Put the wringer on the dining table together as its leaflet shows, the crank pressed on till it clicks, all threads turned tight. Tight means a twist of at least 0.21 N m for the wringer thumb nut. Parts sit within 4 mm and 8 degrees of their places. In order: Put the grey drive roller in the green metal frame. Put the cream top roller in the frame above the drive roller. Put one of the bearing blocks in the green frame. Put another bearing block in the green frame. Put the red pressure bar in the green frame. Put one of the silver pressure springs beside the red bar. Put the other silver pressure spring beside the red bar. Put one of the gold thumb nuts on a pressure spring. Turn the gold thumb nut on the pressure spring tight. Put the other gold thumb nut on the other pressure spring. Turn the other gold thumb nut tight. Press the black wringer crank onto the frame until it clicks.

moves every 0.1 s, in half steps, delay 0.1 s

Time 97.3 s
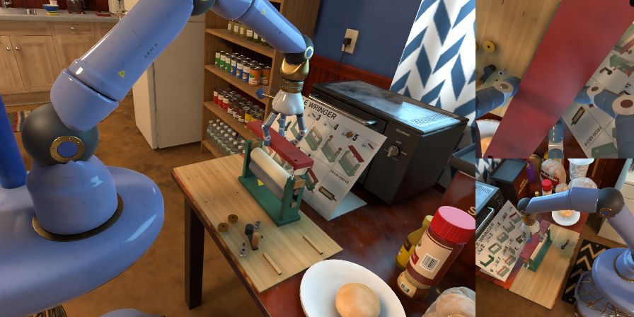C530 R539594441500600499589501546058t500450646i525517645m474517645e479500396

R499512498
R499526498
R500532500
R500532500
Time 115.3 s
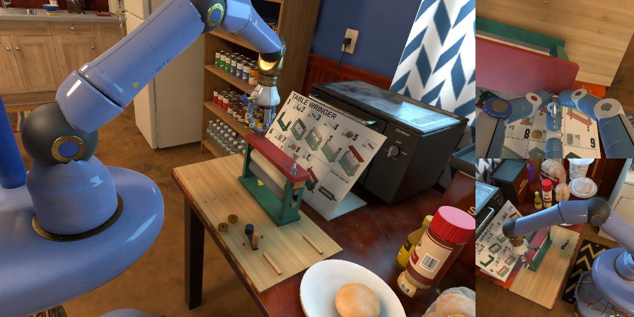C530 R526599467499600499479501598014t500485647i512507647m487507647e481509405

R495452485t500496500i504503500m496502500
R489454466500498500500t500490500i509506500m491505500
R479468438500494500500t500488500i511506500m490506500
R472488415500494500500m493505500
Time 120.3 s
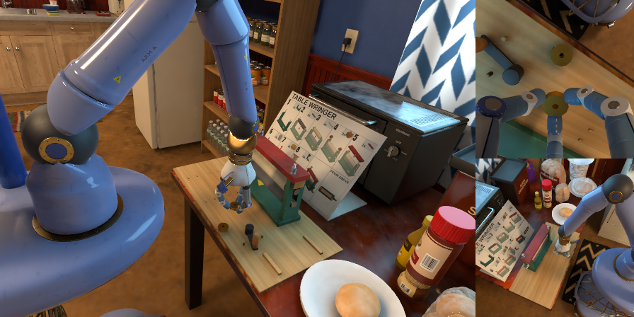C530 R509629410500600500442500581024t500480646i518510646m483510647e481496380

R534404502501438502500
R542404502500432500500
R551410501498430501500
R559418503499432503500
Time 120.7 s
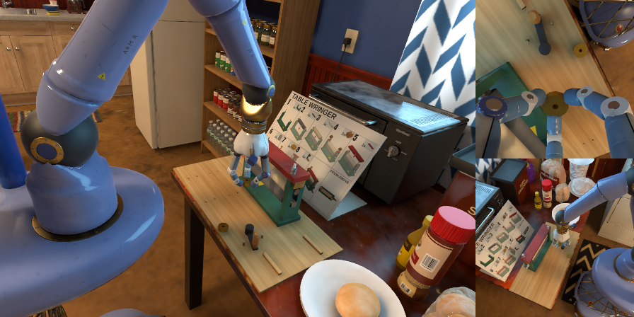C530 R514610410500600500414500552024t500480647i517510646m483510647e474488368

R568424504501434502500
R574432502500438500500
R582440502500444500500
R585456503500454500500
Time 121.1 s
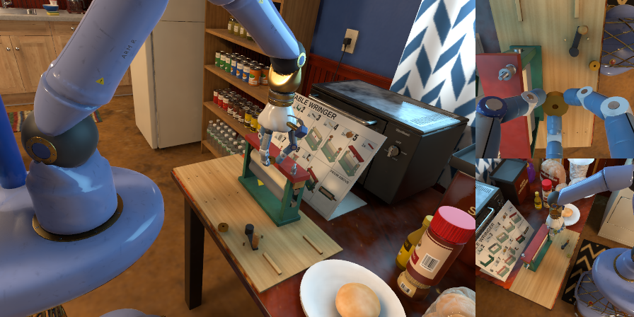C530 R530591411500600499400500497024t500480647i517510646m483510647e477490363

R565486501500470500500
R540510502500484500500
R517514501
R504506501
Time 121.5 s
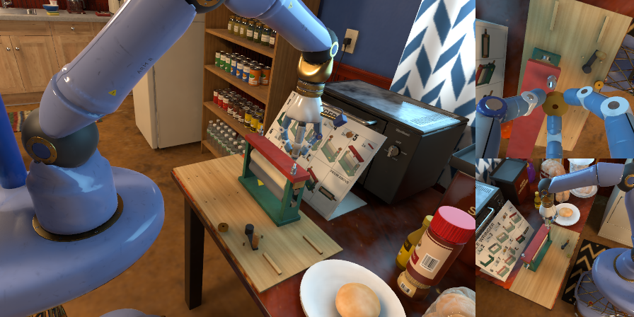C530 R544587412499600499404499473024t500480647i517510646m483510647e486497363

hold
hold
R500512500
R500526500502500499500
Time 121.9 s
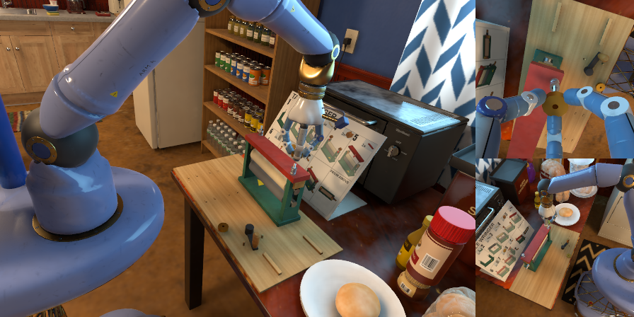C530 R545587412499600499404499473024t500480647i517510646m483510647e486497363

R500526500
R500518500
R500514500
R500514500
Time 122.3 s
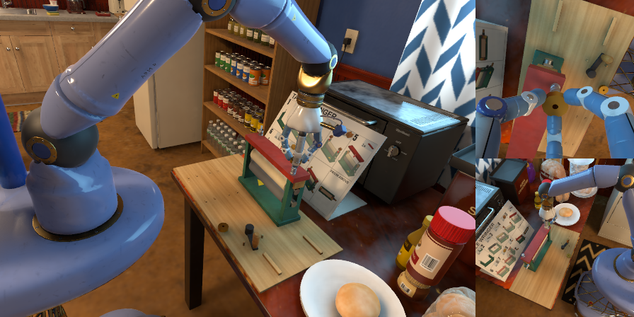C530 R545593412499600500404499473024t500480647i517510646m483510647e488498363

R500510500
Rt500507497i492495496m510495495
Rt500506497i493495497m509496496
R500500500t500507497
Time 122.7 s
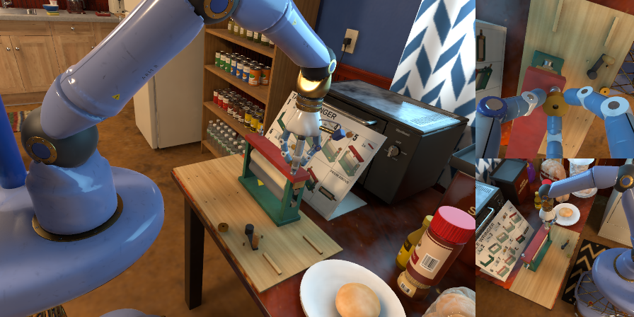C530 R545595412500600500404500473024t500481647i518510646m483510647e488499363

R500500500500508500500t500509496i489493495m512493494
R500500500500546500500t500512495i485491492m516491492
R499500498500586500500t500513494i484490491m516490491
R499500498500602500500i483491491
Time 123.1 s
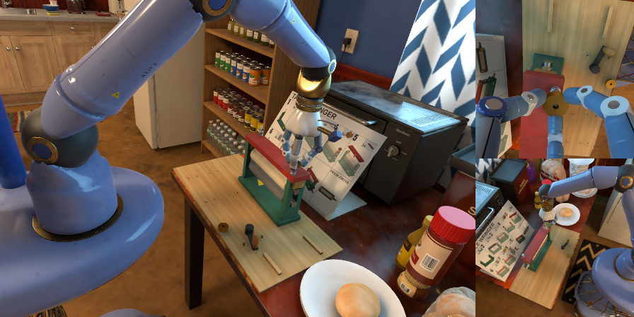C530 R545595412500600500400500497024t500481646i518509646m484511646e488499364

R499500498500606500500i483493492
R499500498500608500500
R500500500500606500500
R500500500500606500500
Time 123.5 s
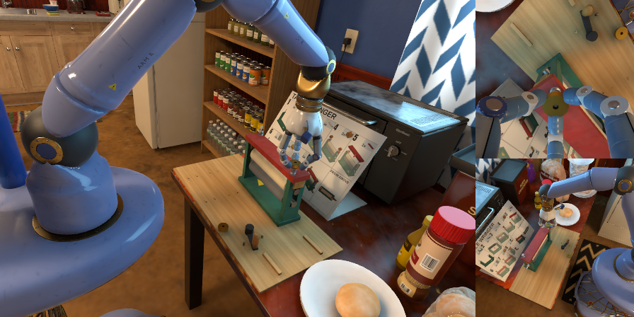C530 R545595411500600500423500564023t500481646i518509646m484511646e485496369

R499500498501608502500
R499500498501606502500
R499500498500606500500i483493492m515488491
R500500500500608500500
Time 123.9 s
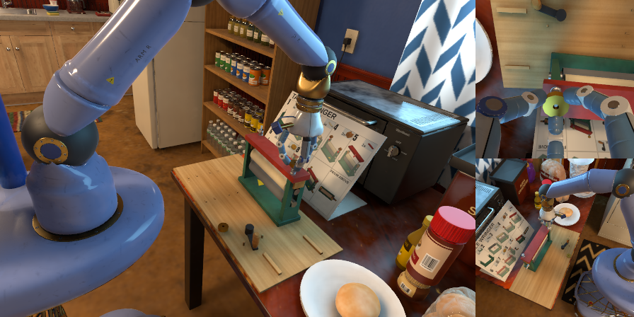C530 R545595411499600500504500600023t500481646i518509646m484511646e482495374

R500500500500608500500
R500500500500606500500
R498500501500608500500
R500500500500608500500
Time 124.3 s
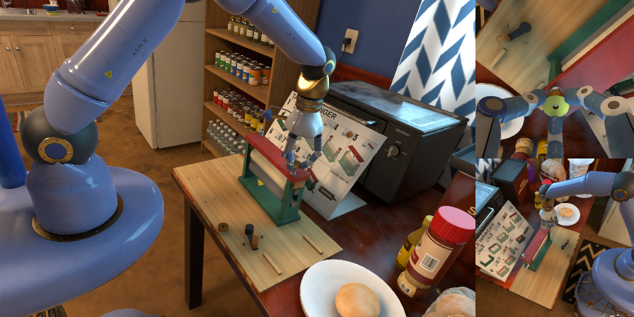C530 R544595411499600500577501564023t500481646i518510646m484510646e480494379

R500500500500606500500
R500500500500608500500
R500500500500606500500
R500500500500606500500
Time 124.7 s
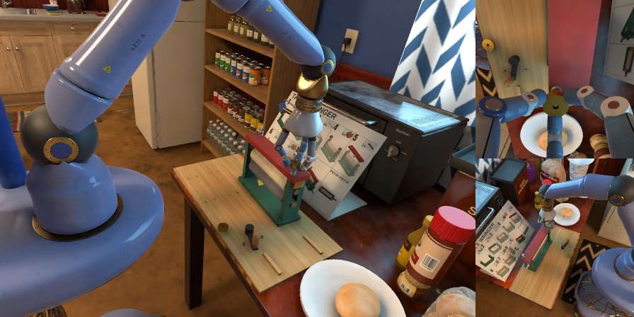C530 R544595411499600500599501486023t500481646i518510646m483510646e478494384

R500500500500606500500
R500500500500606500500
R500500500500608500500
R500500500500606500500
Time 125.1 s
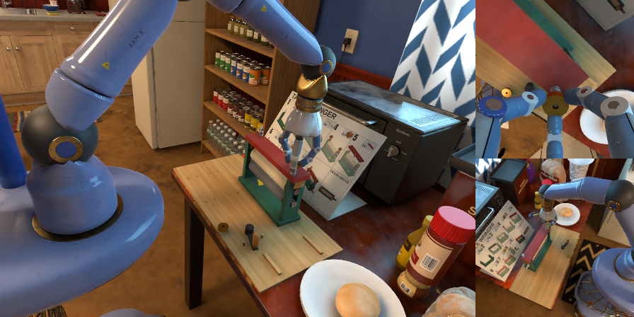C530 R544595411499600500557500418023t500481646i517510646m483510646e476494389

R500500500500606500500
R500500500500608500500
R500500500498608501500
R500500500498608501500
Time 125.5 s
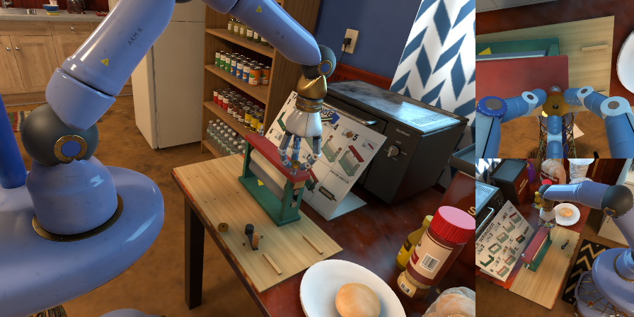C530 R544595411499600500478500402023t500481646i517510646m483509646e474496394

R500500500500606500500
R500500500500608500500
R500502500500600500500t500510496i487494494m512492494
R500500500500566500500t500503499i496498498m504497498
